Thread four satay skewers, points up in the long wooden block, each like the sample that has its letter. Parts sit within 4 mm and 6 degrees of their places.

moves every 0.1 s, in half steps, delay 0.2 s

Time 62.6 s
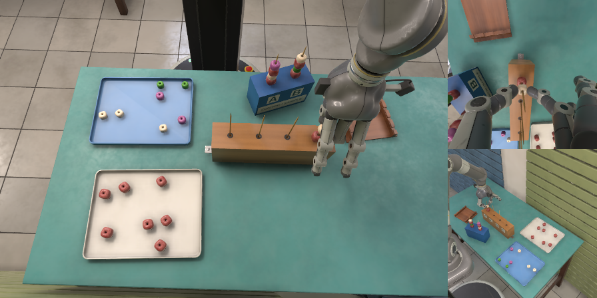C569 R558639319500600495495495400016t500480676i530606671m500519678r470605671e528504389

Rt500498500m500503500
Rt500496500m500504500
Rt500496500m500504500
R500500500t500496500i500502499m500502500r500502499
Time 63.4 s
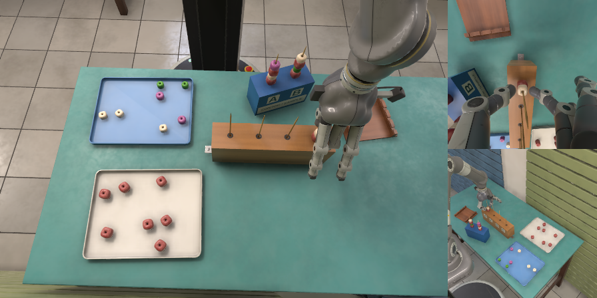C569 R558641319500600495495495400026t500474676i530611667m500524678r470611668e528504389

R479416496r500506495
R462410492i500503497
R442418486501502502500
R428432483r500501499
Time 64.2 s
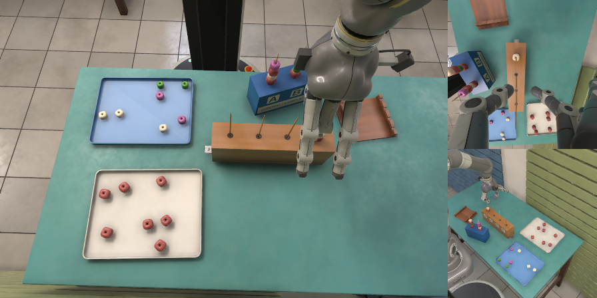C569 R538612315500600494495494400034t500471676i530624657m500527678r470624657e511490398

R401512477
R401520477
R401526477
R401530477500502500500
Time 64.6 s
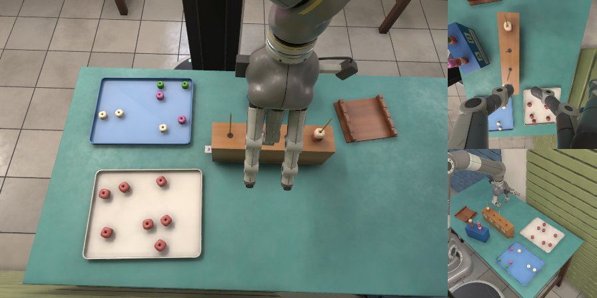C569 R515613309500600495494495400034t500471676i530624657m500527678r470624657e505491395

R404534478
R406538479
R408542479
R408544479
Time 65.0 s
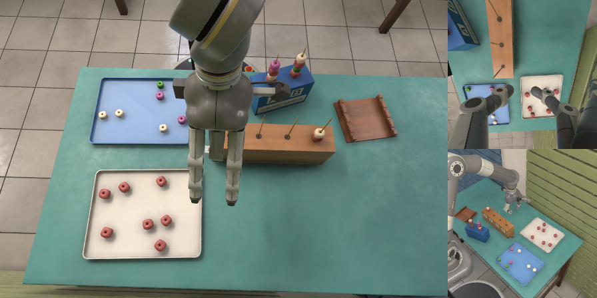C569 R493620304500600495493495400034t500471676i530624657m500527678r470624657e498494387

R408546479498502501500
R409548480
R411550480
R413552481
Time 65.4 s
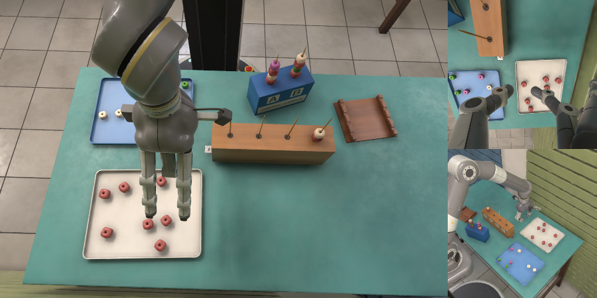C569 R473631299500600495492495400034t500471676i530624657m500527678r470624657e489501377

R413552481498502501500
R413554481
R414556482
R416556482e456554462
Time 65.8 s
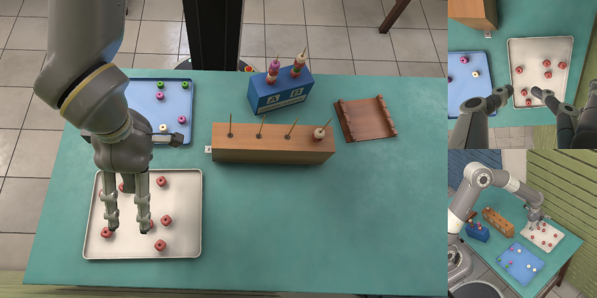C569 R453642295500600495492495400034t500471676i530624657m500527678r470624657e479511367

R418558481
R420560482498502501500
R433552485
R450540489
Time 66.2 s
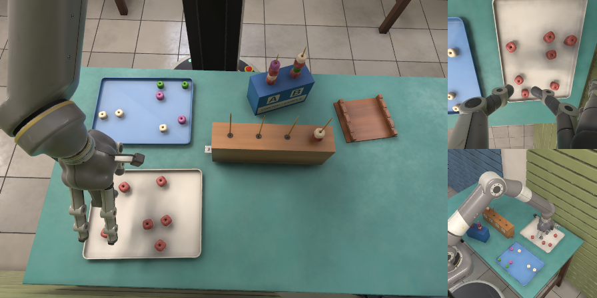C569 R434656290500600495491495400034t500471676i530624657m500528678r470624657e468524359

R473522494
hold
hold
hold
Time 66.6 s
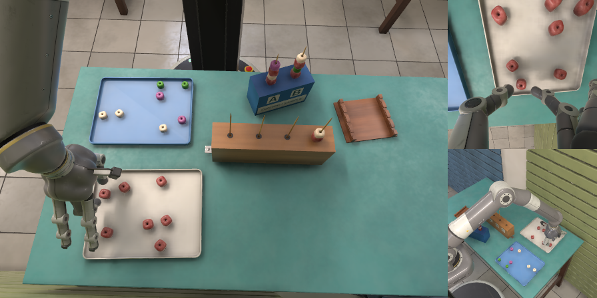C569 R425663288500600495491495401034t500471676i530624657m500528678r470624657e463530357

R502516499501500502500
R502532499
R500536500
R498530501
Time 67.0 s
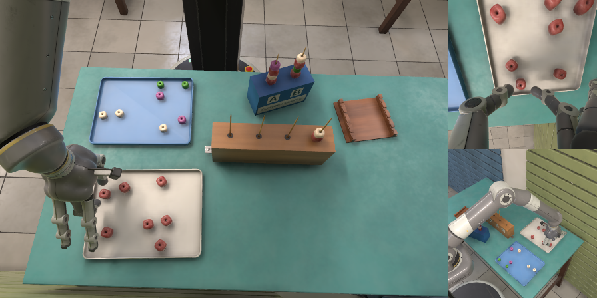C569 R426665288499600495491495401034t500471676i530624657m500528678r470624657e463532356

R501518502
hold
Rt500505500m500496500
R500504500m500495500
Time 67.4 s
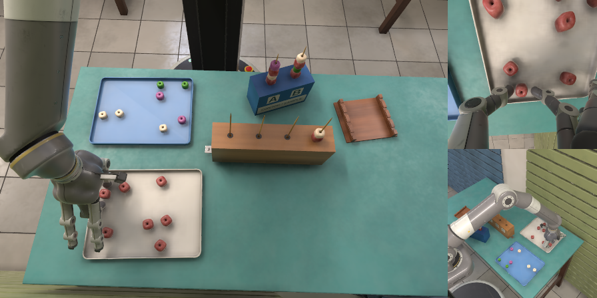C569 R425670288499600495491495401033t500471676i530624657m500528678r470624657e463535355

Rt500505500
Rt500505500m500495500
Rt500501500m500499500
Rt500504499i500498502m500495499r500498502
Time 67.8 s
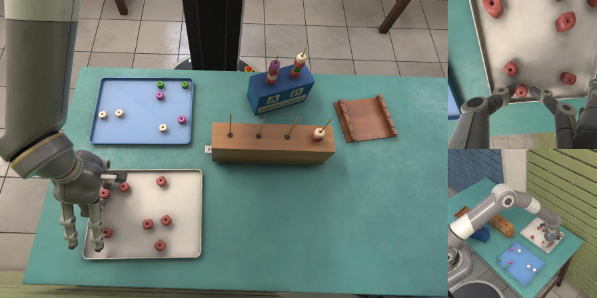C569 R425670288499600495491495401025t500475676i530624657m500523678r470624657e463535355

Rt500507498i500494505m500490497r500494505
Rt500509497i500493506m500487495r500493506
R502498499i500492506r500492506
R507472501500500500500t500509497i500492506r500492506
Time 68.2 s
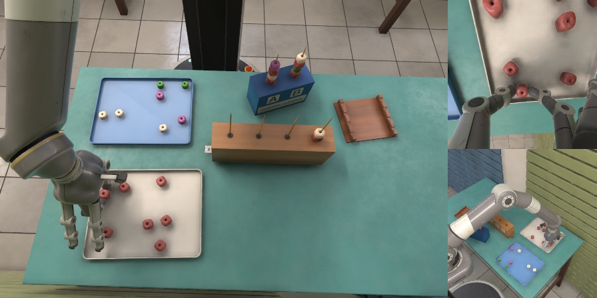C569 R425671288499600495491495401020t500477676i530621660m500520678r470621660e463535355

R518444506i500492506r500492506
R542430510i500492505m500489497r500492505
R565432515i500492505r500492505
R581436517502498499500i500492505r500492505
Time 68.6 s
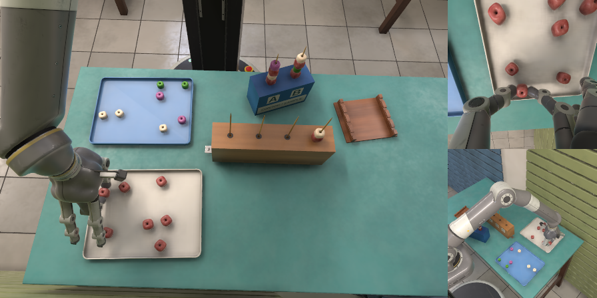C569 R428662289499600495491495401018t500478675i530612667m500519677r470612667e467526358

R587440519i500492505m500488496r500492505
R587444519502498499500i500492504r500492505
R587448519i500493503r500493503
R589450520502498499500
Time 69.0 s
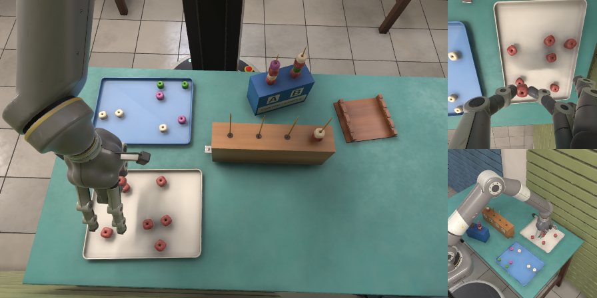C569 R446649293499600495492495400018t500478675i530602673m500520678r470602673e478513366

R589450520502496499500i500496502
R589452520r500498501
R589454520
R591456520502498499500
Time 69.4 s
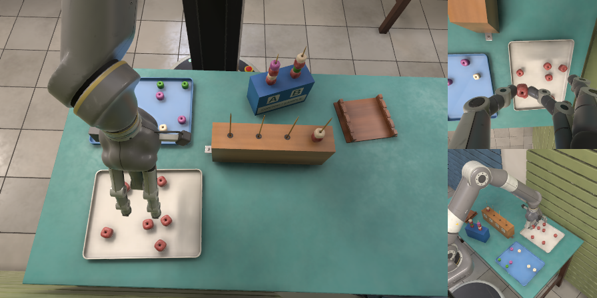C569 R466637298499600495494495400018t500478675i530596676m500520678r470596675e489503375

R591458520
R592458521
R592458521500498500500e542478541
R592460521
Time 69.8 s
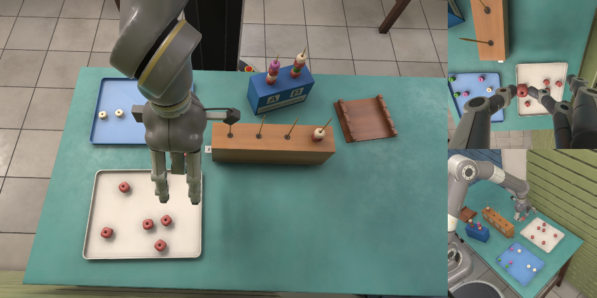C569 R486627302500600495495495400018t500478675i530594677m500520678r470595676e497496384

R594462521502498499500
R594464521502498499500
R594466521
R596468522500498500500
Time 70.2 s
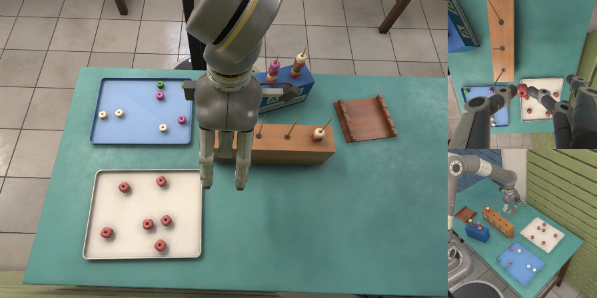C569 R507619307500600495496495400018t500478675i530594677m500520678r470595676e505492393

R596472522
R596474522502496499500
R599478523
R599486523
